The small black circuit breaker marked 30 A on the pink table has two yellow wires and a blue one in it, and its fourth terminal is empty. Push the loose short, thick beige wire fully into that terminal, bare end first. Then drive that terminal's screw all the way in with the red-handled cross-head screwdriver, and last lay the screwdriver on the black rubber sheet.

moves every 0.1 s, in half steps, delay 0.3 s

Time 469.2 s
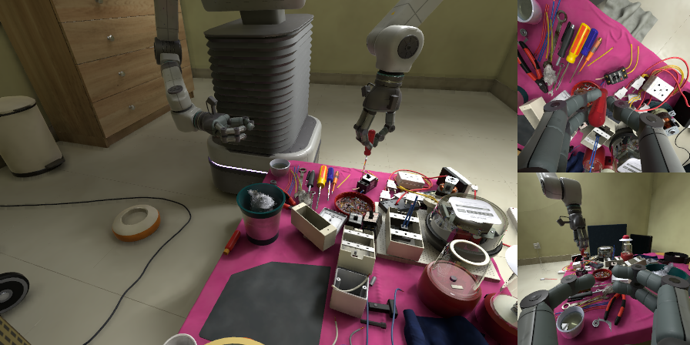C533 R490578426588500452452500412021t500480629i512518630m488519630e408540538 L572583412493600497599508514003t500510644i512489645m488489646e631452446

hold
L501506504
hold
hold
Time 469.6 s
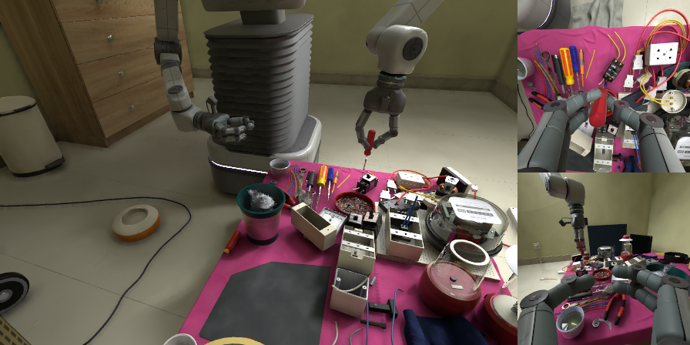C533 R490578426588500452452500412021t500480629i512518630m488519630e408540538 L572583412493600502591507460003t500510644i512489645m488489646e631453446

L500508506499500499500
L500510508496500498500
L501512510494510500500
L501512507497526500500
L503512503500536500500t500474485
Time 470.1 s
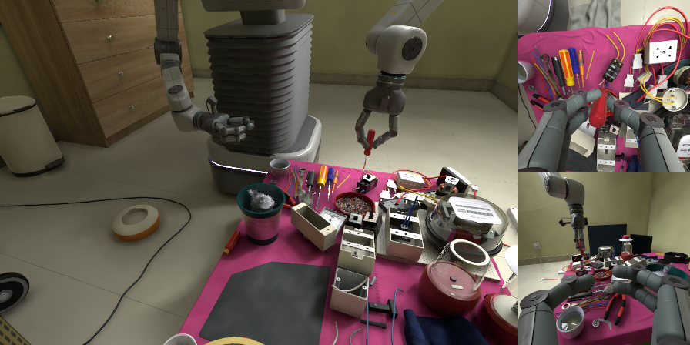C533 R490578426588500452452500412021t500480629i512518630m488519630e408540538 L572583412493600501591507459003t500510644i512489645m488489646e631453446

L503512503500540500500
L501512504499542499500
L501512504499542499500
L501514501500542500500
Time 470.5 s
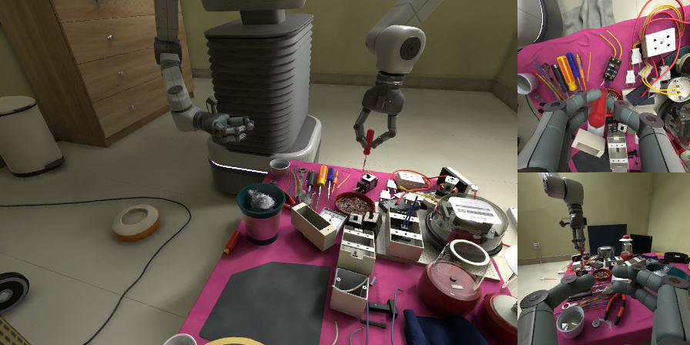C533 R489578426588500452452500412021t500480629i512518630m488519630e408540538 L572583412492600500582506442003t500510644i512489645m488489646e631453446

L501512501500542500500
L501512504500542500500
L500512506499540499500
L500512503499542499500
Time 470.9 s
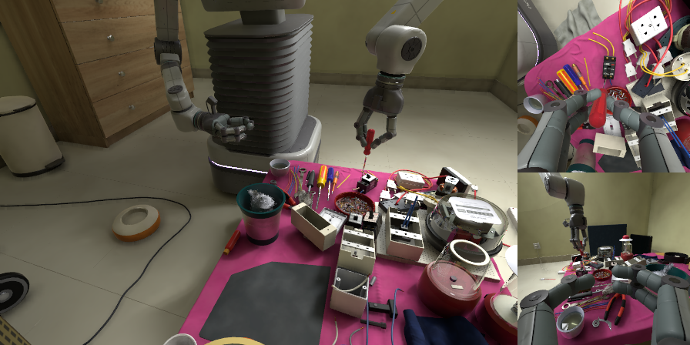C533 R489578426588500452452500412021t500480629i512518630m488519630e408540538 L571583412493600502561506421003t500510644i512489645m488489646e631453445

L500514503500542500500
L500514503500542500500
L501512504500542500500
L501512504500542500500
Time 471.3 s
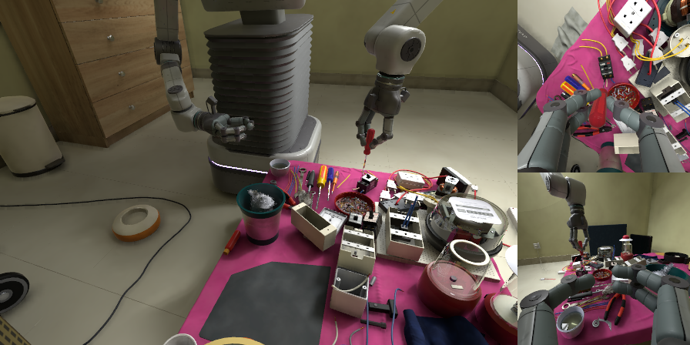C533 R489578426588500452452500412021t500480629i512518630m488519630e408540538 L571583412494600504535506407003t500510644i512489645m488489646e630454445

L500512503500542500500
L501514501500534500500
hold
hold
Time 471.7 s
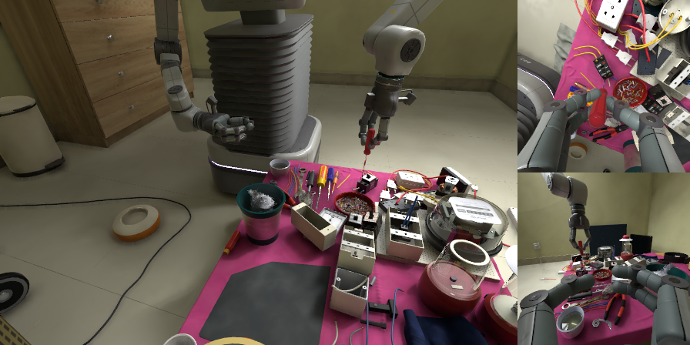C533 R489578426588500452452500412021t500480629i512518630m488519630e408540538 L571583412495600506506506400003t500510644i512489645m488489646e630455444

hold
hold
L498514507499502499500
L498514507499508499500
L500514506500522500500
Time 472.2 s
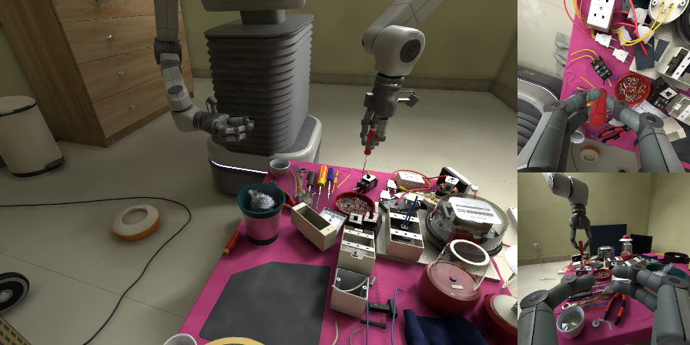C533 R489578426588500452452500412021t500480629i512518630m488519630e408540538 L571583412496600506496506400003t500510644i512489645m488489646e630456444

L500514506500532500500
L498516504500536500500
L498516504500536500500
L501514504500538500500
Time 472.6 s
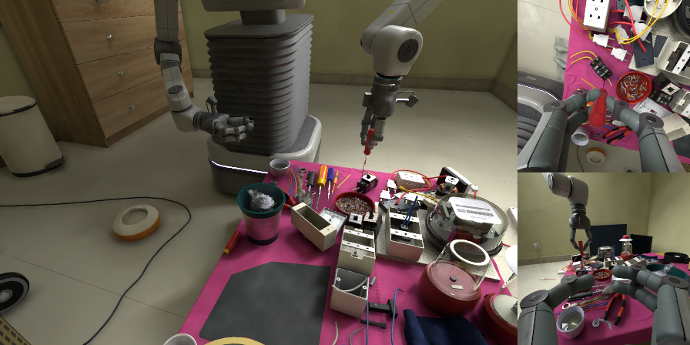C533 R489578426588500452452500412021t500480629i512518630m488519630e408540538 L571583412497600506486506401003t500510644i512489645m488490646e630456444

L501514507500530500500
hold
hold
L501516504
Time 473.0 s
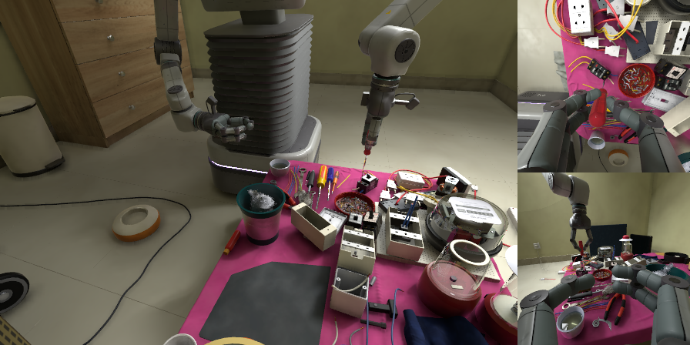C533 R489578426588500452452500412021t500480629i512518630m488519630e408540538 L570583412500600507462506408003t500510644i512489645m488490646e630458444

hold
hold
L501498501
L501498504
hold
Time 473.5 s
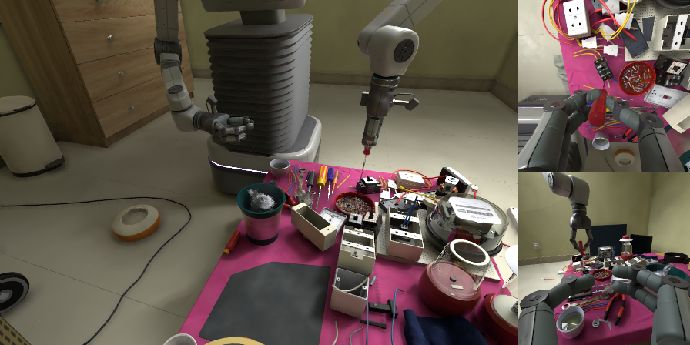C533 R489578426588500452452500412021t500480629i512518630m488519630e408540538 L570583412500600507458506409003t500510644i512489645m488489646e630458444

L501500507499498501500t500477487i500518492m500519491
L503500506499486501500t500474485i500520491m500522490
L501500504500472500500
L500500503500464500500
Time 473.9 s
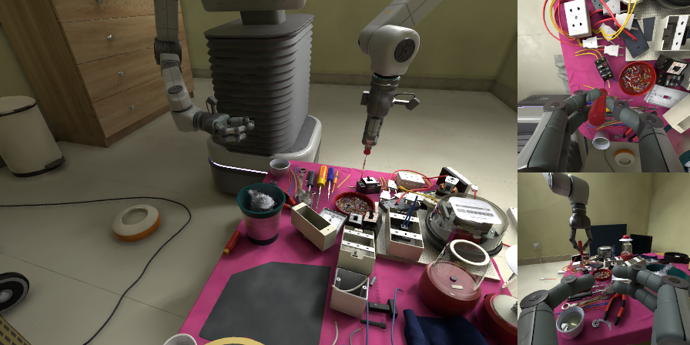C533 R490578426588500452452500412021t500480629i512518630m488519630e408540538 L570583412500600507459506409003t500510644i512488645m488489646e630457444

L501502501500460500500m500522489
L503500503500460500500
L501500504500460500500
L500500503500460500500
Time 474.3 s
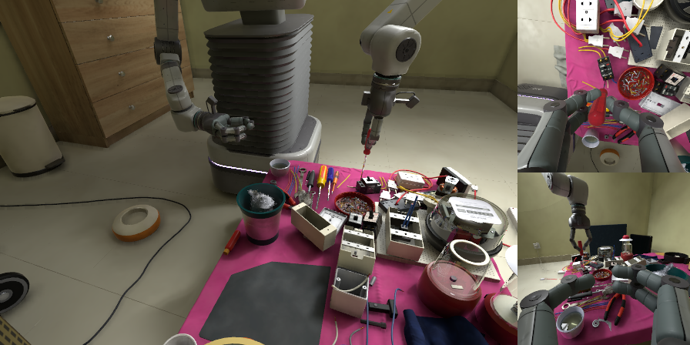C533 R490578426588500452452500412021t500480629i512518630m488519630e408540538 L571583412498600506477506403003t500510644i512489645m488489646e630456444

L501500501500462500500
L501500501500476500500
L501500504500490500500
L500496503
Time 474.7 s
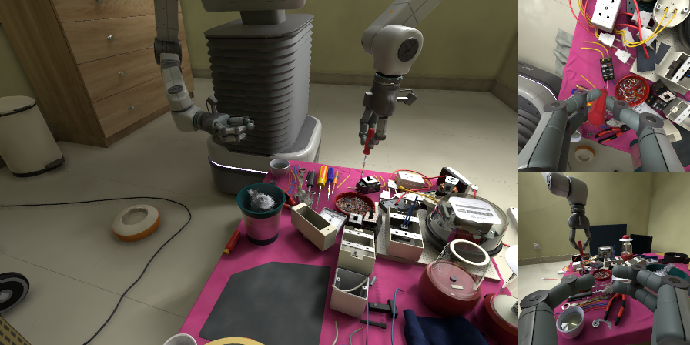C533 R490578426588500452452500412021t500480629i512518630m488519630e408540538 L571583412496600506505506400003t500509644i512489645m488489646e630455444

L500490503
L500484503t500477487i500518492m500520490
L500480503t500482491i500514495m500516493
L500486503
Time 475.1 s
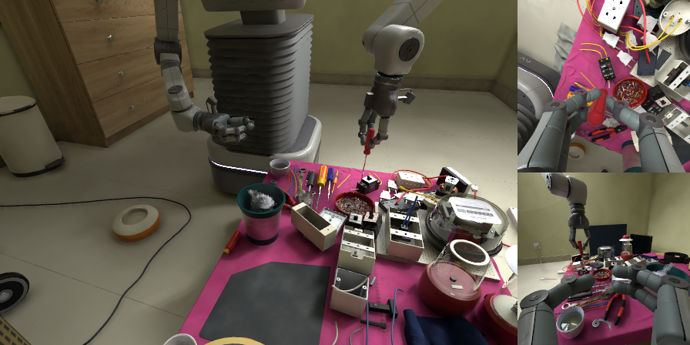C533 R490578426588500452452500412021t500480629i512518630m488519630e408540538 L571583412496600505512506401003t500510644i512489645m488489646e630454444

hold
Li500514494
hold
hold
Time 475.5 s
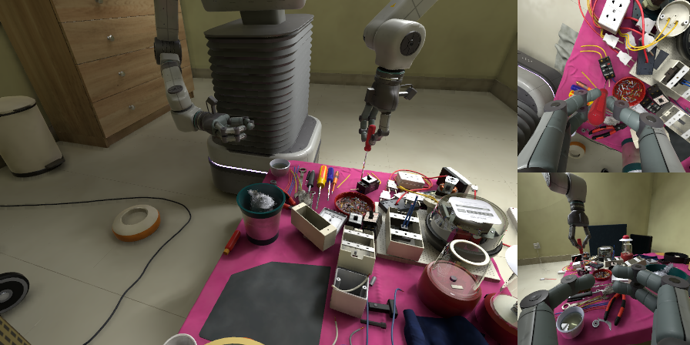C533 R490578426588500452452500412021t500480629i512518630m488519630e408540538 L571580412496600505512506401004t500510645i512488646m488489646e630451444

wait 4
L499498499501500499500
L497500494504500496500
L496502490506500495500
L497504494
L500504500
L500504503
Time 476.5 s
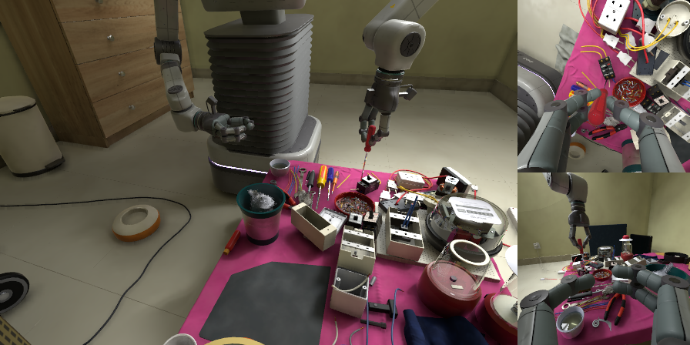C533 R490578426588500452452500412021t500480629i512518630m488519630e408540538 L571581412497600507512507401004t500510645i512489646m488489646e630453444

L500502503
L499502501
hold
L501500501
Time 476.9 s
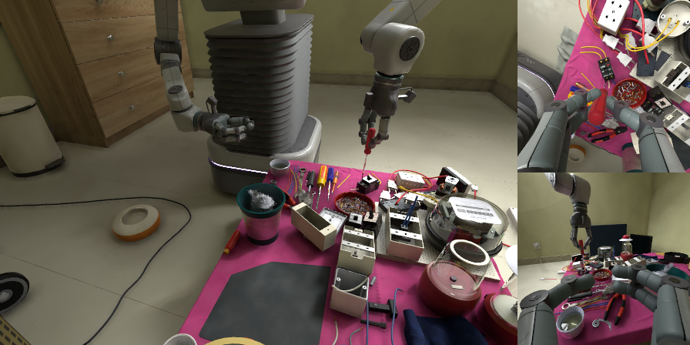C533 R490578426588500452452500412021t500480629i512518630m488519630e408540538 L571582411498600509512509401004t500510645i512489646m488489646e630456444

L501500501
L499496501
L499496501t500480490i500515493m500517492
hold
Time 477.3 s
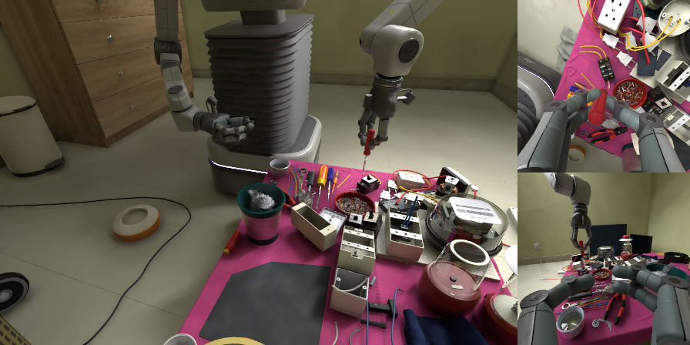C533 R490578426588500452452500412021t500480629i512518630m488519630e408540538 L571583411498600508512509401004t500510645i512489646m488489646e630457444

hold
hold
hold
Lt500482491i500514494m500516493
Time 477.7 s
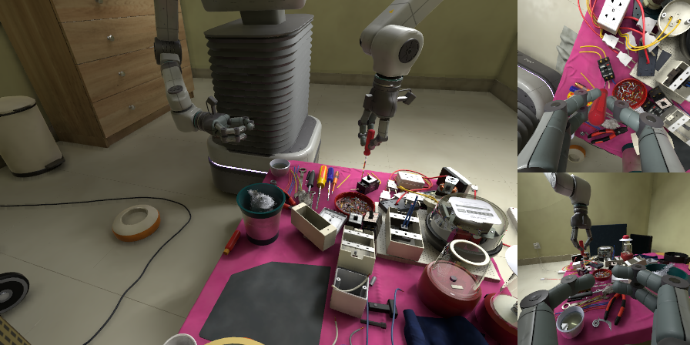C533 R490578426588500452452500412021t500480629i512518630m488519630e408540538 L571583411498600508512509401004t500510645i512489645m488489646e630457444

L500500503
L500506503
L500512503t500481490m500516492
L501516501t500478488i500517493m500519491
L503516503t500476486i500519491m500521490
L503518506t500474485i500520491
L503518506500508500500m500521490
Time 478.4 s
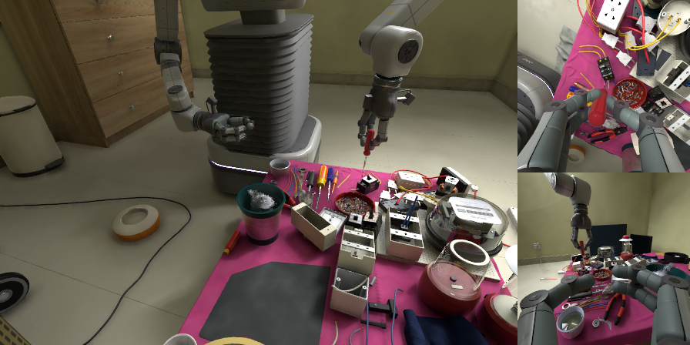C533 R489578426588500452452500412021t500480629i512518630m488519630e408540538 L570583411498600508512508401003t500510644i512489645m488489646e630458444

L501520507500522500500t500475485
L500520506501532499500
L500520506501534499500
L501520504500536500500
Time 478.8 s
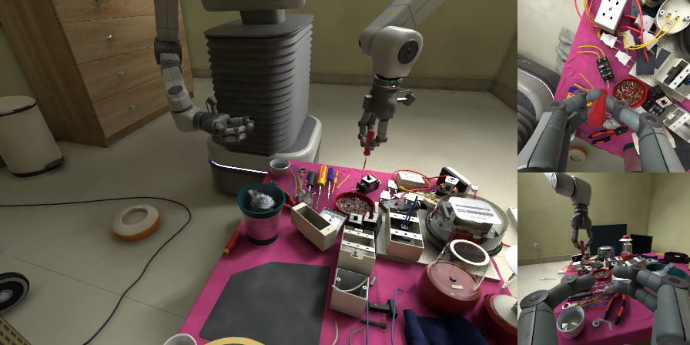C533 R489578426588500452452500412021t500480629i512518630m488519630e408540538 L570583410499600508508508401003t500509644i512489645m488489646e630459444

L501518507500536500500
L501520507500534500500
L500520506500534500500
L501520504500536500500
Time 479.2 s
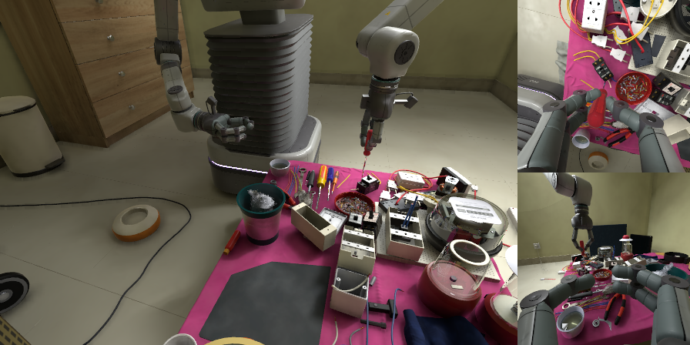C533 R489578426588500452452500412021t500480629i512518630m488519630e408540538 L570584410501600508483509402003t500509644i512488645m488489646e630461443

L503520506499536501500
L504520507499526501500
L504520507500512500500
hold
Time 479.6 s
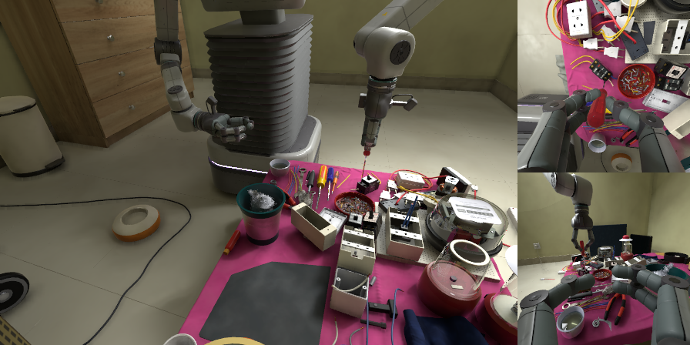C533 R489578426588500452452500412021t500480629i512518630m488519630e408540538 L569584410504600508460509409003t500509644i512488645m488489646e630462443

hold
L504520504500484500500
L506520503500468500500
L506520503500460500500
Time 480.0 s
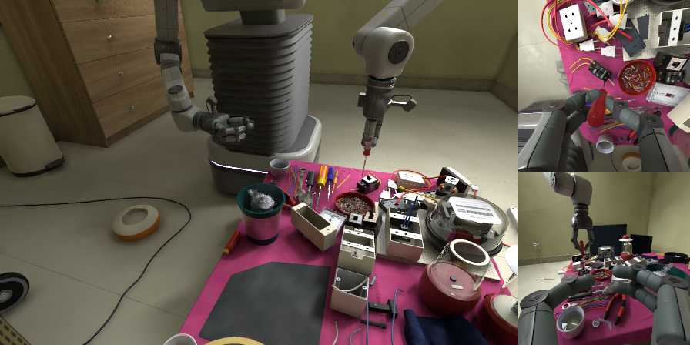C533 R489578426588500452452500412021t500480629i512518630m488519630e408540538 L569584411504600507452508412003t500509644i512488645m488489646e630462443

L507520505500460500500
L507520505500460500500
L507516505500462500500
L505502506500474500500
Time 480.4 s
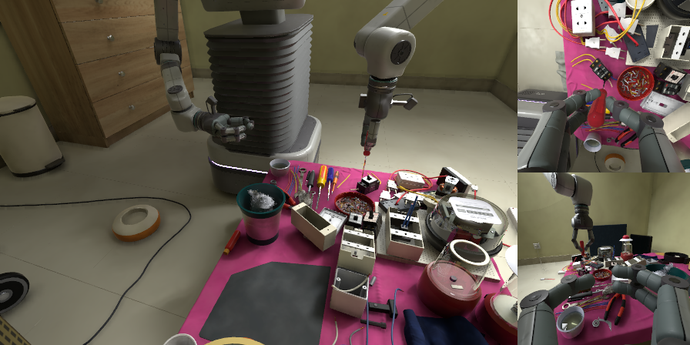C533 R489578426588500452452500412021t500480629i512518630m488519630e408540538 L570584410503600508472508404003t500509644i512488645m488489646e630462443

L503484506
L503476506499498501500
L500474503
L500484503t500480489i500517493m500518492
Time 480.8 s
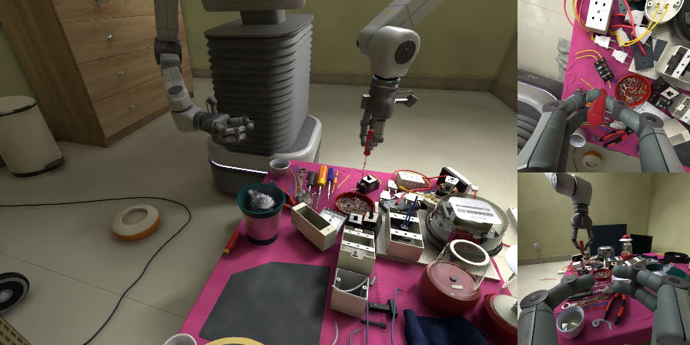C533 R489578426588500452452500412021t500480629i512518630m488519630e408540538 L570583411501600509494509401003t500509644i512488645m488489646e630460443

Lt500483491i500514494m500516493
hold
hold
L500496503
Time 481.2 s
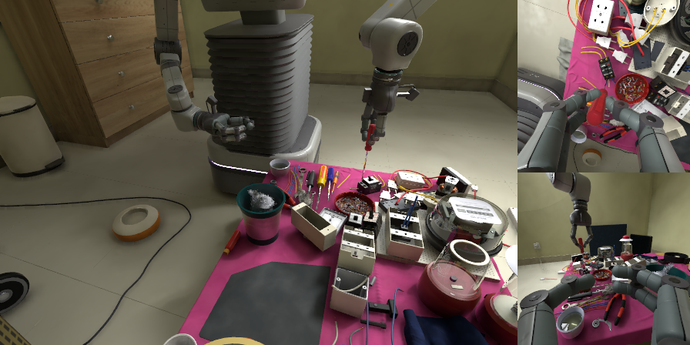C533 R490578426588500452452500412021t500480629i512518630m488519630e408540538 L571580411500600508494508401003t500509644i512488645m488489646e630455443

L496498504499500496500
L490500507498500491500
L488502505499500490500
L488502505499500490500
L493504504499500493500
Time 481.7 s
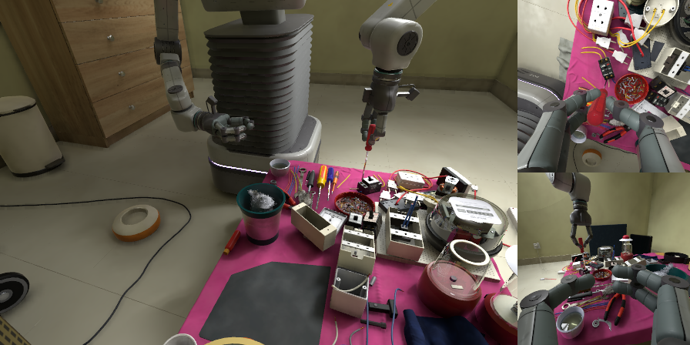C533 R490578426588500452452500412021t500480629i512518630m488519630e408540538 L570580411501600508494508400004t500509644i512488645m488489646e630455443

L497506503
L500508503
L500508503
L500506503
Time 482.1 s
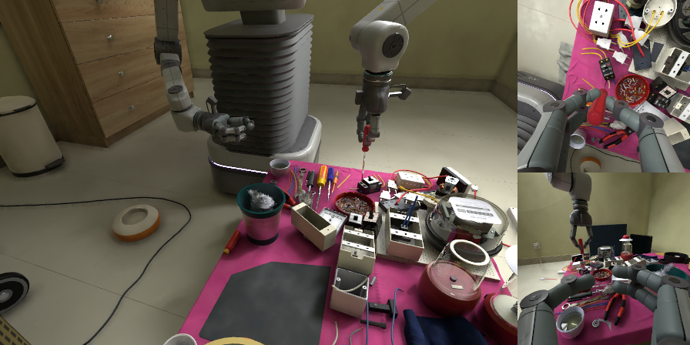C533 R490578426588500452452500412021t500480629i512518630m488519630e408540538 L568581412508599507494507400004t500509644i512488645m488489646e630462443

L500504500
L500502500
hold
L500496503
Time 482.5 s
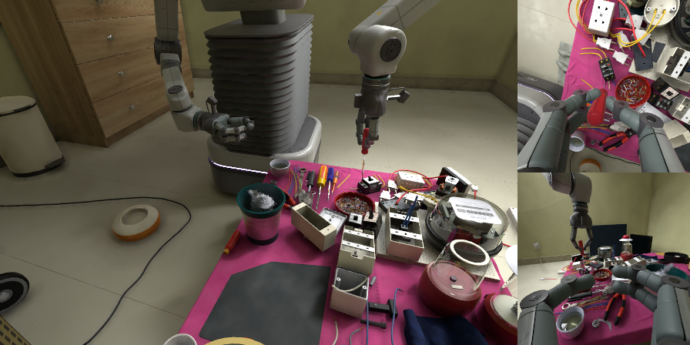C533 R490578426588500452452500412021t500480629i512518630m488519630e408540538 L568583412508599507494507400004t500509644i512488645m488489646e630464443

hold
hold
hold
hold
hold
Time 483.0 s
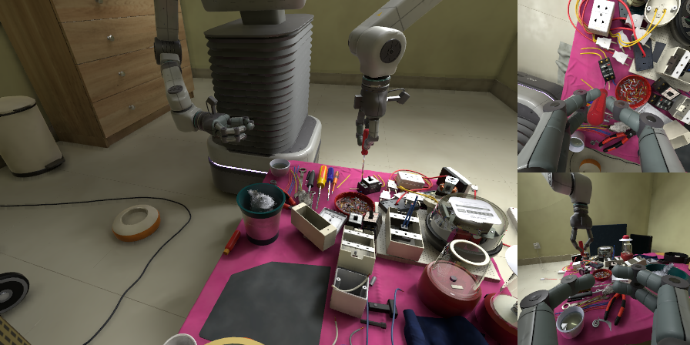C533 R490578426588500452452500412021t500480629i512518630m488519630e408540538 L568583412508599507494507400004t500509644i512488645m488489646e630464443

hold
L500494500
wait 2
L499500501
L500504500
hold
L501500501500498500500t500481490i500515494m500517492
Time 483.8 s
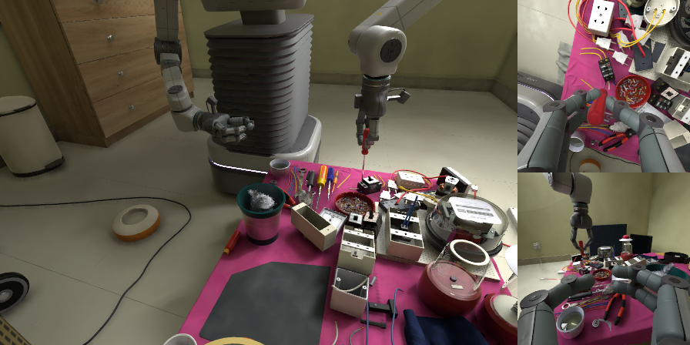C533 R490578426588500452452500412021t500480629i512518630m488519630e408540538 L568583412508599507494507400004t500509644i512488645m488489646e630464443

L503500503499488501500t500478488i500517493m500519491
L501500501497474500500t500476486i500520491m500521490
L503500503497468500500t500475485m500522489
L501500501499468501500
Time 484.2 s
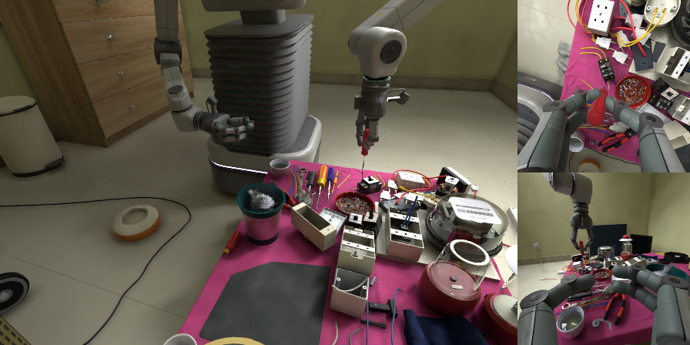C533 R490578426588500452452500412021t500480629i512518630m488519630e408540538 L568583411507599507496507400003t500509644i512488645m488489646e630465443

L503500503499468501500i500520491
L501500501497466500500
L501500501497466500500
L500502503497468500500
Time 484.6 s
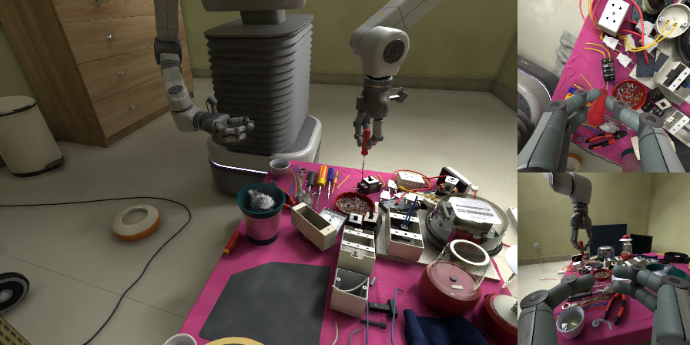C533 R490578426588500452452500412021t500480629i512518630m488519630e408540538 L569583411505600507517506402003t500509644i512488645m488489646e630463443

L503506503499480501500
L504512504499492501500
L506518503
L504522504
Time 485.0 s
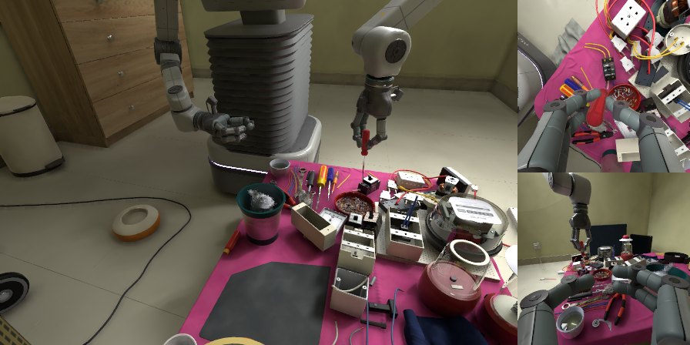C533 R490578426588500452452500412021t500480629i512518630m488519630e408540538 L568583411504600506538504408003t500509644i512488645m488489646e630462443

L507524505
L508522503501502499500
L508522503501514499500
L506522503501528499500
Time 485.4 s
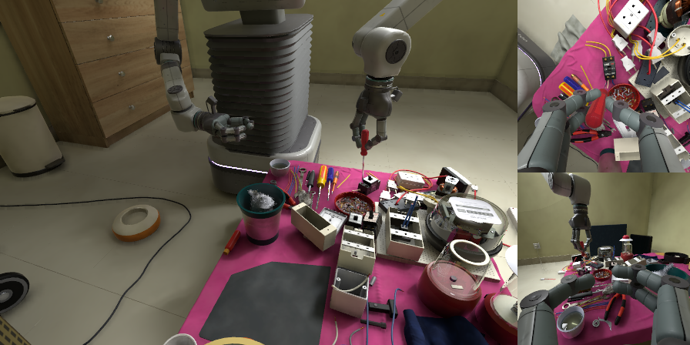C533 R489578426588500452452500412021t500480629i512518630m488519630e408540538 L568584411503600506539504408002t500508643i512488644m488489646e630462443

L504522502503536497500
L506522503503538497500
R500496500 L504522502503538497500
L507522505501538499500
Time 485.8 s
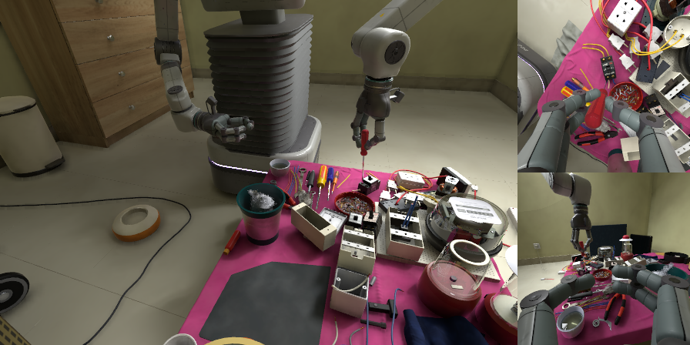C533 R489578426588500452452500412021t500480629i512518630m488519630e408540538 L568584411504600506526505404002t500508643i512488644m488489646e630463443

L506522503501540499500
L504522504503540497500
L503522503503538497500
L507522505501538499500
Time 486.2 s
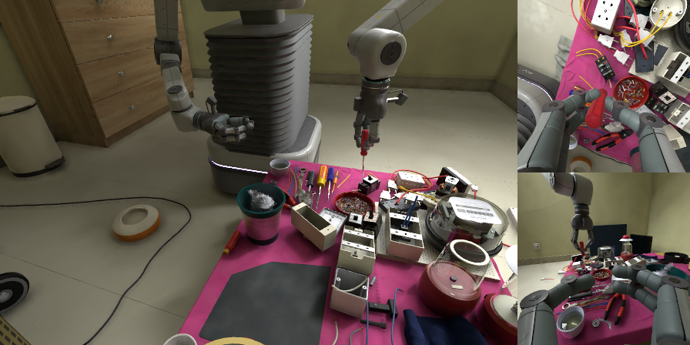C533 R489578426588500452452500412021t500480629i512518630m488519630e408540538 L568584411507600507500507400002t500508643i512488644m488489646e630466443

L504512504501538499500
L504514504503540500500
L503514503503540500500
L504514504501538499500
